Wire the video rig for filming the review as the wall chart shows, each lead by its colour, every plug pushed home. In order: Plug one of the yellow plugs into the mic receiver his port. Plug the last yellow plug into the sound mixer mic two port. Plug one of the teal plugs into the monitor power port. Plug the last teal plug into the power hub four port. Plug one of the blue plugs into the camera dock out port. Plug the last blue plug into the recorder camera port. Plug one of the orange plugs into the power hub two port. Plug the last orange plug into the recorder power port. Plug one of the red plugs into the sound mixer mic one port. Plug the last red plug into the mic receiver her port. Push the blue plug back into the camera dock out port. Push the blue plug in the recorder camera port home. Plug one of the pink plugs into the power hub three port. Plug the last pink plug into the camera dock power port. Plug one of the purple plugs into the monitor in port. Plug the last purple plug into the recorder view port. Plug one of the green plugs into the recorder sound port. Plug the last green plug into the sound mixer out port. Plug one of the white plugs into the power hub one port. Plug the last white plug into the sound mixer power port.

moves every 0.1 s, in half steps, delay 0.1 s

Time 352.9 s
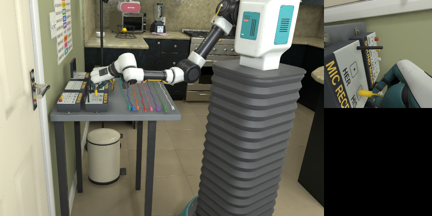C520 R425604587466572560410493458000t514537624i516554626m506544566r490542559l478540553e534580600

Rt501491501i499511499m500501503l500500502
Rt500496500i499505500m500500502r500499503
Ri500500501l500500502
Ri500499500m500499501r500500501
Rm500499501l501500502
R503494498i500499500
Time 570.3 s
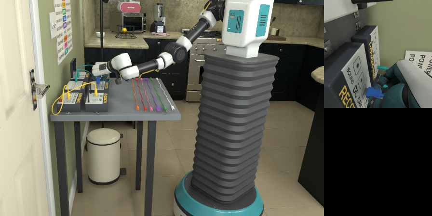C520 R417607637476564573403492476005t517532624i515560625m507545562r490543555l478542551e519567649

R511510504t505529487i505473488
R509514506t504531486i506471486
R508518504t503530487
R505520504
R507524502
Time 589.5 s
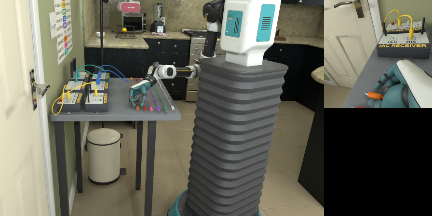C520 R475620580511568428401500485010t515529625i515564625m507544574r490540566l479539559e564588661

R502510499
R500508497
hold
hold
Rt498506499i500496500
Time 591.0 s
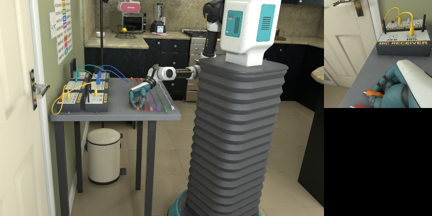C520 R475622580511568427401500485000t516536624i516557625m507544571r490540563l479539557e564588660

R502498499m500500497l501501498
R502494499m500500497r500500497l500500498
R502490499m500500497l500500498
R500486500t500508498i501492498m500500497r500501497l500500498
R500482500t500504499i500496499m500500497l500501498
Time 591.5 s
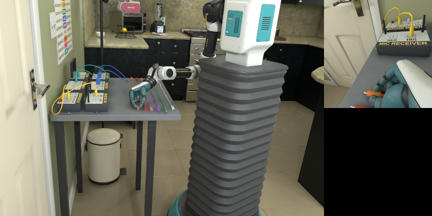C520 R476621580511568428401500485000t516536624i516557625m507544567r490540559l479540554e564588660

R500480497m500501498
R500484497i501495498m500501500r500501500l500501500
Rm500500501l500500501
hold
hold
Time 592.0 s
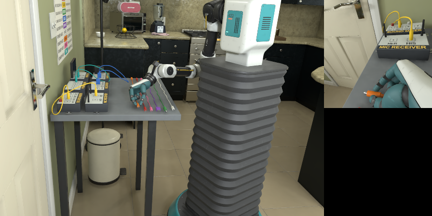C520 R475618580511568428401500485001t516535624i516558625m507545565r490542558l478541553e563587661

R500502497
R500506497
R500510497
R500512497
R500512497
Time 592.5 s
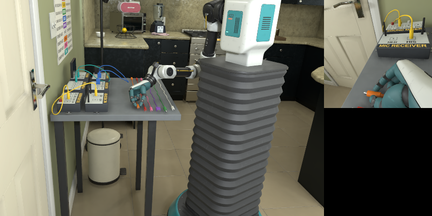C520 R475620580511568428401500485001t516535624i516558625m507544566r490542558l478541553e563588661

R502508499
R502504499
hold
hold
hold
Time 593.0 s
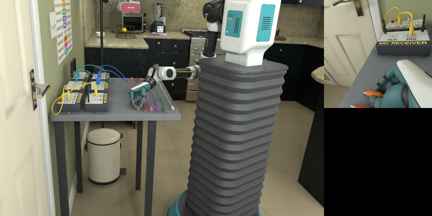C520 R476622580511568428401500485001t516535624i516558625m507544566r490542558l478541553e564588660

Rt501503499i500498499
Rt501500500i500499500
Rt500498500i500502500
Rt500496500i500504500
Rt500495500i500505500
Ri499504500m500500502r500499502l500499501
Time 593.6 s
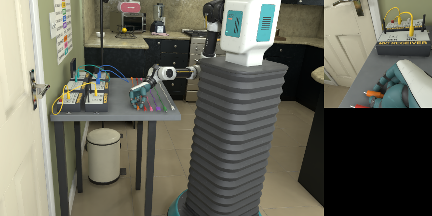C520 R476622580511568428401500485004t516533624i516560625m507544566r490542558l478541553e564588660

Rt499498500r500500503
Ri499501500r500500504l500500502
R500496497i500501500m499500502r500500504l500500502
R500494497r500500502
R500490497m500500502r500500502l500500502
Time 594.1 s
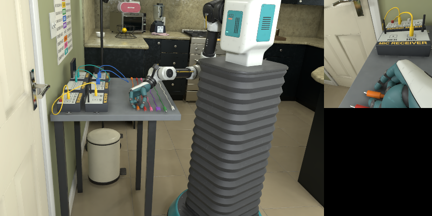C520 R476621580511568428401500485010t515529624i515564625m506544568r490541563l478540555e564588660

R499486498m500500502
R499486498m500500502r500500502l500500502
Rm500500502r500499501
R502496499m500500502r500499502l501499502
Rm500500502l501499502
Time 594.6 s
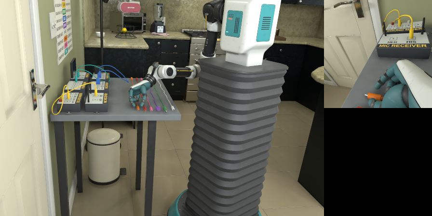C520 R475619580511568428401500485010t515529624i515565625m506544571r490541565l478540558e563588661

Rm500500502
R500498497m500500502
R500502497500496500500
R503506498
R502510499501496502500
R502510499
R500508497
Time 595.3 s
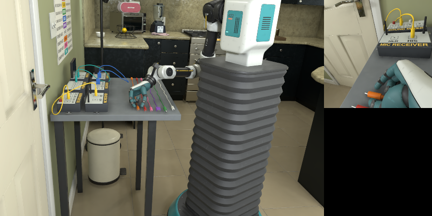C520 R476621580513568428402500483010t515529624i515565625m506544574r490540566l479539560e563587661

R500506497
hold
R502504499
Rt498499500
Ri499500500
Rt498499501
Rt499503500i500495500
Rt499504500
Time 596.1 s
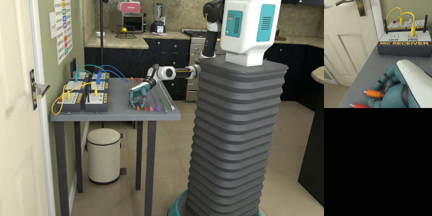C520 R476622580512568428402499482010t516530624i515565625m506544574r490540566l479539560e563587661

Rt499505500i501494500
Rt499504500i501494500
Rt498504500i500494500
Rt498505500i500494500
Rt498504499i500496499r500500499
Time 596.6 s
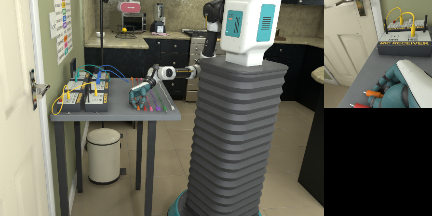C520 R476622580512568428402499482002t517534625i516558626m506544574r490540566l479539560e563587661

Rt499508497i501491496m500500498r500500498l500500498
Rt500513495i502487494m500500497r500500497
Rm500500497r500500497l501500497
Rt499514495i502487495m500500497r500500497
Rm500500497r500500497l501501497
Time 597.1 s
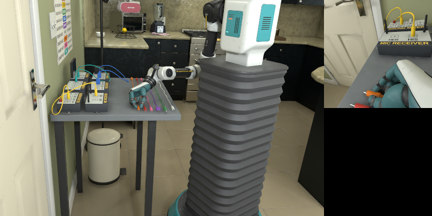C520 R476622580512568428402499482000t517535624i516556625m507544571r491540564l479539557e563587661

R500500497m500500497r499500497
R500496497
R500492497m500500497r500500497l500500498
R500488497t500511497i502489497m500500497l500500498
R502484499t501507498i501493498m500500497r500501497l500500498
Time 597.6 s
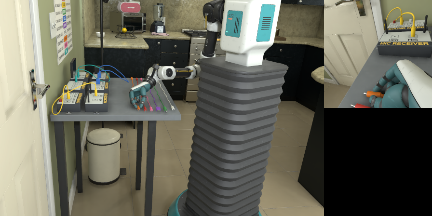C520 R476621580513568428402500482000t515535624i516556625m507544566r490540559l479540553e563587661

R502480499t501506498i501494498r500501499l500501499
R502482499r499502500
Rm500500501l500501501
Rt502507498l500500501
hold
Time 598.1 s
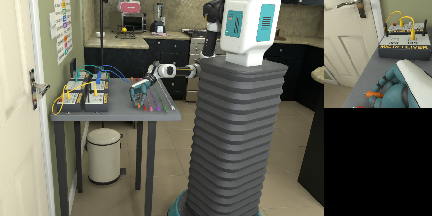C520 R476618580513568428402500482001t515534624i516556626m507544565r490542558l478541553e563587662

hold
hold
R493474498498498501500
R484448499498496504500
R467424500497494512500
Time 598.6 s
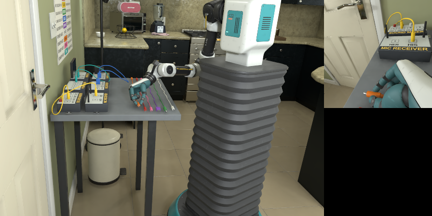C520 R475615580513568428402499482001t516534624i516556626m507544565r490542558l478541553e562587663

R451420502495492516500
R427428503492486523500
R407446503491484527500
R391470505490482530500t501508498r500500501
R389488506490484530500
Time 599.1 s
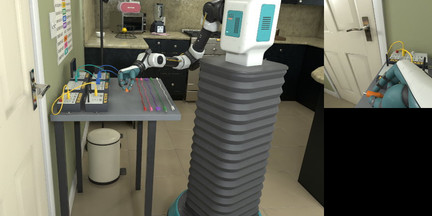C520 R459599581509566425406480472001t516534624i516556625m507544565r490542558l478541553e544580672

R405512507492486526500t501509498i501492498r500500499
R426532505493490520500t501510497i501491497m500500499l500500499
R461546502497494512500t502511497i502489496m500501498r500501498
R487544500t502512496i502488495l500501498
R502528499t502514495i502487495
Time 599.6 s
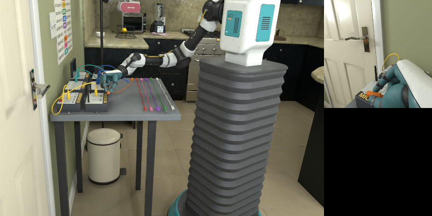C520 R440606583505563422414463465000t517535624i516556625m507545564r490543557l478541552e528576667

Rt501510497i501492497m500500499r500500499
Rt501506498i501495498l501500500
Rm500499501r500500501l501499501
Rm500499502l501499502
Rt500506498r500499502
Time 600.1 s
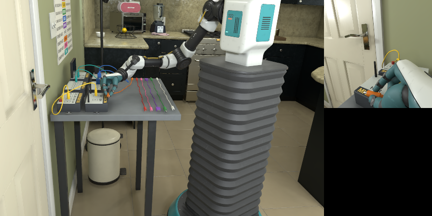C520 R440608583505563422414463465000t517535624i516557625m507544564r490543557l478541552e529577666

hold
R504496499
hold
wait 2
R502500499
R500502497501498502500
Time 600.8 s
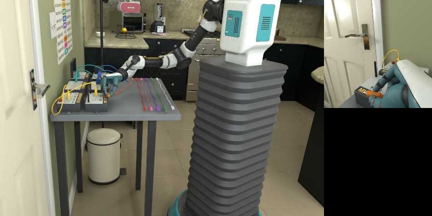C520 R440608583505563422414463465000t517535624i516557625m507544565r490542559l479541553e529577666

R500502497501496502500
R498500497501496502500
R499502498502498503500
R499502498502498503500
R502504499
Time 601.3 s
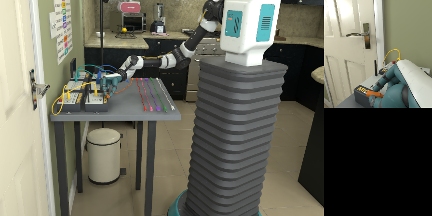C520 R439610583505564423415462463000t517535624i516557625m507544565r490542559l479541553e528577665

R500502497500498500500
hold
hold
hold
Rt500505499i500495499m500500501
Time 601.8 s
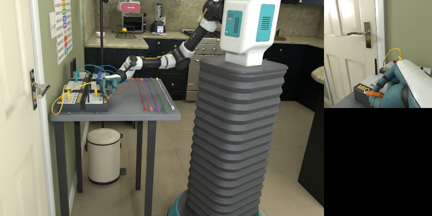C520 R439611583506564423416462461000t517535624i516557625m507544565r490542559l479541553e527577664

Rt500502500i500498500
Rt500499500i500501500m500500499
Rt500498500i500502500m500500499
hold
hold
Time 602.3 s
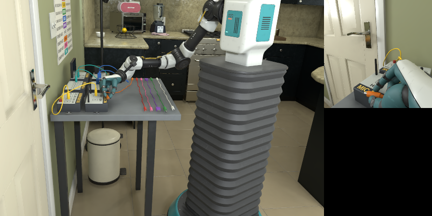C520 R439611582506564423416462462003t516533624i516558626m507544565r490542559l479541553e527577664

Rt500501500i500501500m500500502r500500502l500500502
Rt499501500i500501500m500501504r500500503l501498503
Rt499500500i500501500m500500504r500500504l501498503
R502498499m499500504r500500502l501498503
R502500499r500500502l500500502
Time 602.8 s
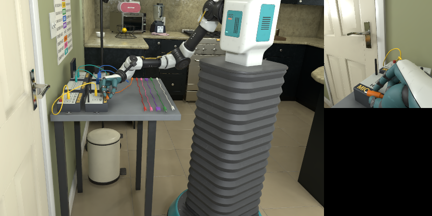C520 R439611583506564423416462462004t516534624i516560626m507545568r490542562l479539556e527577664

R500502497m500500502r500500502l500500502
R500502497m500500502
Ri499500500m500500502l500500501
Rm500500502r500499501l500500501
hold
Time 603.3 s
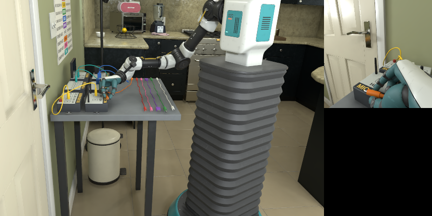C520 R439612582506564423416462462004t516533624i516560626m506544572r490542564l479539558e527577664

Rm500499501r500499501
hold
R502498499t499505500i501493500
R500500497m500500501r500500501
R500500497t500503500i501497499
Rt501512496i503485495m500500499r500500499
Rt502522492i504476490m500500497r500500497l501501498
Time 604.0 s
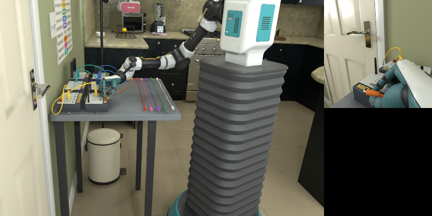C520 R439612582506564423416462462002t515534625i516558627m506543574r490540566l478539559e527577663

Rt503529487i505469485
Rm500500497r500500497l501501497
R502496499m500500497r500500497
R502492499m500500497r500500497l500500498
R502488499t503528488m500500497r500500497l500500498
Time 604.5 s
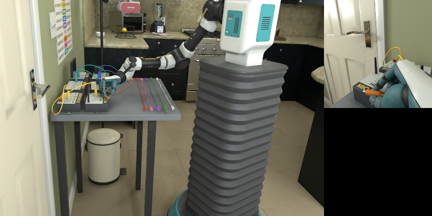C520 R439612582506564423416462462000t515536624i517557626m506544570r490540562l479540556e527577663

R500488497
Rm500500497r500501497l500501498
hold
Rm500500497r500501498l500501498
hold
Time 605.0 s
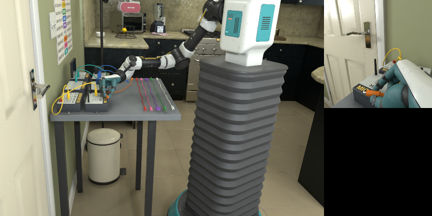C520 R439611582506564423416462461000t514536624i517557626m506544566r490541558l479541553e527577664

R502494499m500501498r499501498l500501498
R503480500504500502500
R501462504507502502500
R496440508514502505500
R490424510518504507500
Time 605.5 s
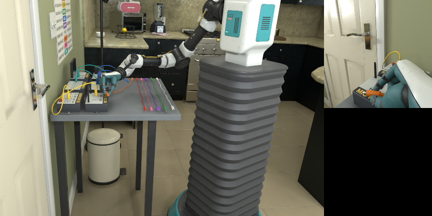C520 R438606583505566425416462461000t514536624i517557626m506545563r490542556l478542551e527576665

R484408512524504509500
R476402515528504511500
R470408520535506513500
R465428524535506513500
R461452527536506515500
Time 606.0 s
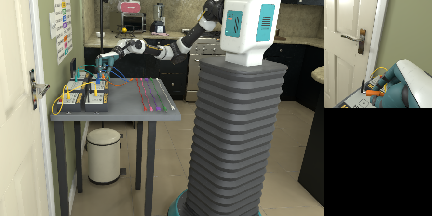C520 R432586588496582443418465456000t514536624i517557626m506545563r490542556l478542551e522570670

R457470530536506515500
R459486531537506512500
R457492533537506512500
R455494534538506514500
R455494534538506514500
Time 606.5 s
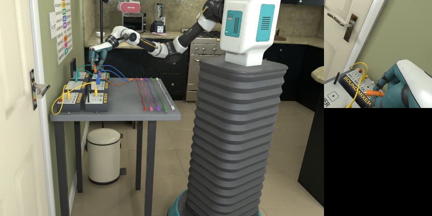C520 R421581597484594471419471450000t514536624i517557626m506545563r490542556l478542551e515569663

R457494533538506514500
R456496531536506515500
R457496533536506515500
R457496533536506515500
R457496533538506514500
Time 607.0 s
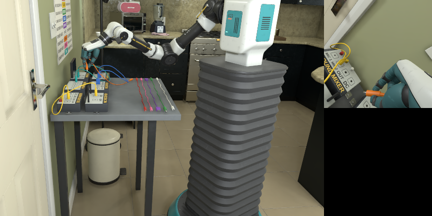C520 R409581607472596502419478445000t514536624i517557626m506545563r490542556l478542551e510570651

R455500534538506514500
R457512533536506515500
R460526530536506515500
R462546529534506515500
R462560529532506513500
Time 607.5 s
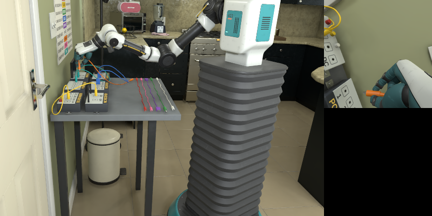C520 R397585617462587533419486444000t514536624i517557626m506545563r490542556l478542551e506570639

R467570525530506513500
R473572521526504511500
R484562515519502508500
R488546511513502508500
R495524506t506528488i505470486r500501500
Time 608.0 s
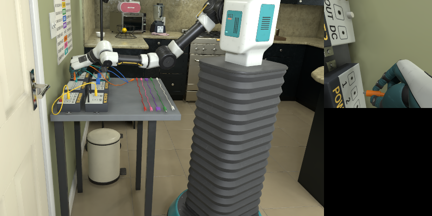C520 R389601623458574552417492444000t514536624i517557626m506545563r490542556l478542551e506571631

R500508503502500503500
hold
hold
hold
hold
hold
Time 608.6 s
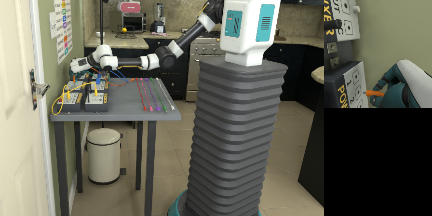C520 R389603623456573553417491444000t514536624i516557627m506545563r490543556l478542551e506571630

R504494499
hold
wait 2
R504502502
R504506502498502501500
R504508502
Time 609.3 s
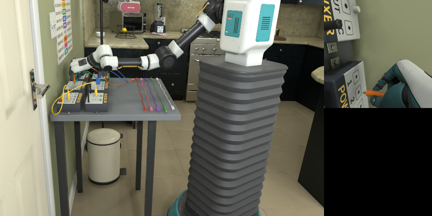C520 R389604624456573553417491444000t514536624i516557627m506545563r490543556l478542551e507571630

R502506499498502501500
R502504499
R502504499
R504504499
R506504501
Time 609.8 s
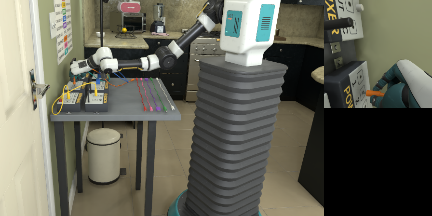C520 R389606624457573553417490446000t514536624i516557627m506545563r490543556l478542551e507571629

R506506501
R506506501
R506508501
R505510504
R505510504
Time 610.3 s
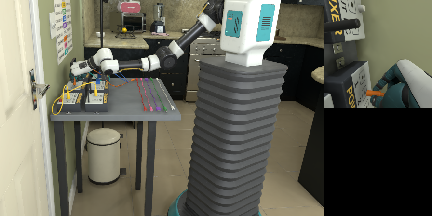C520 R389607623456573553417490445000t513536624i516557627m506545563r490543556l478542551e507571629

hold
R504504502
R501500502
hold
hold
hold
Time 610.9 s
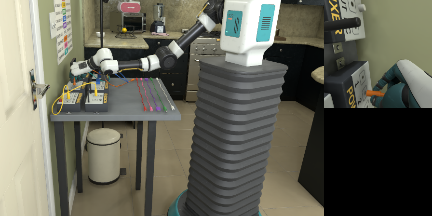C520 R389607624456573553417490445000t513536624i516557627m506545563r490543556l478542551e507571629

hold
hold
R504500502
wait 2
Rt504514495i503484494
Rt499500500i500499500
Rt500498500i500502500
Rt500496500i499504500
Rt501494500i499507499m500500502r500499502l500499501
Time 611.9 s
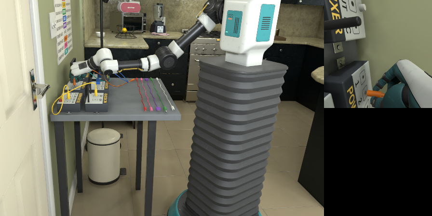C520 R389608624457573553417490446003t513534625i516559627m506545563r490543556l478542551e507571629

R504494499t502495500i499506498m500499505r500497503l501497503
Rt501499500i499502499m500499504r500498506l501498505
Rt501501500i500499500m500499507r500499504
Rl500500502
Rm500500505r500500502l500500503
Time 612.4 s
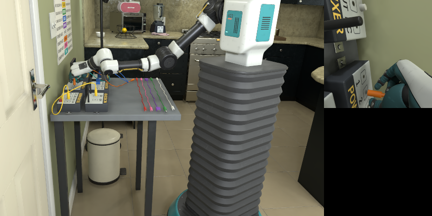C520 R389608624457573553417490446008t515530625i515564626m507543570r490540561l479539555e507571629

R502490499
R503482500r500500502l500500503
R503474500m500500501r500500502
R503472500r500500502l501500501
R503476500r500500502l501500501
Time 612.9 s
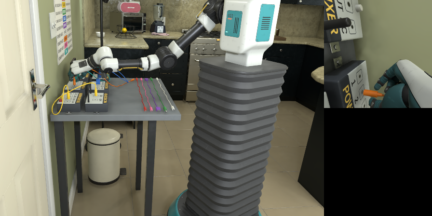C520 R389605624457573553417490446008t515531625i515563626m507543574r490540564l478539559e507571630

hold
hold
hold
R503496500t500506500i500494500
R501496502
Rt500506500i501493500
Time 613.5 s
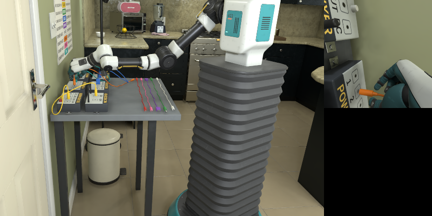C520 R389603624457573553417490446003t515533625i515560626m507543574r490540566l479539560e507571630

Rt500505500i501493500
Ri501493499
Rt501507498i501492497m500500499r500500499l500500499
Rt502512495i502488495m500500497r500500497l500500497
Rt502514495i502488495l501500497
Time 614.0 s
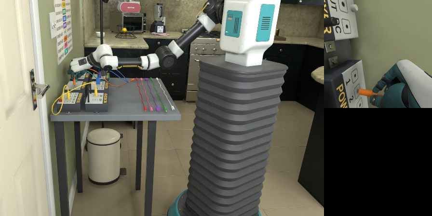C520 R389603624457573553417490446000t514537625i516555626m507543574r490540566l479539560e506571630

Rt501513496i502487496m500500497r500500497
Rm500500497r500500497l501501497
Rm500500497
Rm500500497r500500497l500500498
R504500499m500500497r500501497l500500498
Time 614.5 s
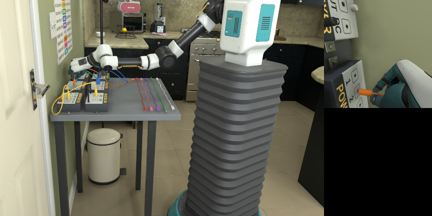C520 R389603624457573553417490446000t515538625i516555626m507543568r490540561l479540555e506571630

R504506499
R506510498t502513496i503486495m500500497r500501498l500501498
R506514498t502516495i503483494r500501498l500501498
R506516498t503518493i503481492m500501498
Rt503520493i503478491r500501499l500501499
